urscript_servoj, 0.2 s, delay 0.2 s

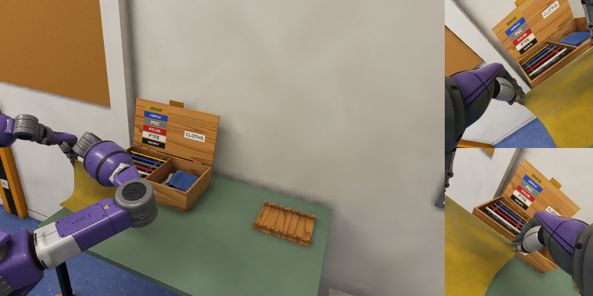R joints 135 38 -87 109 59 -78 69, 592 -69 168, 18 2 -98, 98 9 18, 0, tips 14 39 126, 22 51 126, 4 49 126, -13 47 122. L joints 132 50 -83 112 60 -76 61, 589 144 168, 18 -2 -98, -98 8 -18, 0, tips 14 -42 126, 21 -52 126, 3 -49 126, -13 -47 122. Torso joints 330. Base. Camera -154 -777 787, 83 33 -46, 40 -91 6
servoj([2.3582, 0.6568, -1.5197, 1.9008, 1.0247, -1.3590, 1.2043]) # right
rq_move(255) # right
set_thumb([0.014, 0.039, 0.126]) # right
set_index([0.022, 0.051, 0.126]) # right
set_middle([0.004, 0.049, 0.126]) # right
set_ring([-0.013, 0.047, 0.122]) # right
servoj([2.3066, 0.8665, -1.4515, 1.9581, 1.0525, -1.3227, 1.0639]) # left
rq_move(255) # left
set_thumb([0.014, -0.042, 0.126]) # left
set_index([0.021, -0.052, 0.126]) # left
set_middle([0.003, -0.049, 0.126]) # left
set_ring([-0.013, -0.047, 0.122]) # left
set_torso([0.330])
set_base([0.000, 0.000, 0.0000])

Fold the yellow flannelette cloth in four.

servoj([2.2964, 0.6579, -1.5589, 1.8927, 0.8992, -1.2907, 1.2392]) # right
set_thumb([0.016, 0.057, 0.120]) # right
set_index([0.020, 0.041, 0.122]) # right
set_middle([0.004, 0.043, 0.124]) # right
servoj([2.2385, 0.8689, -1.4831, 1.9449, 0.9332, -1.2370, 1.0956]) # left
set_thumb([0.017, -0.059, 0.120]) # left
set_index([0.020, -0.041, 0.121]) # left
set_middle([0.004, -0.044, 0.123]) # left
set_ring([-0.013, -0.048, 0.122]) # left
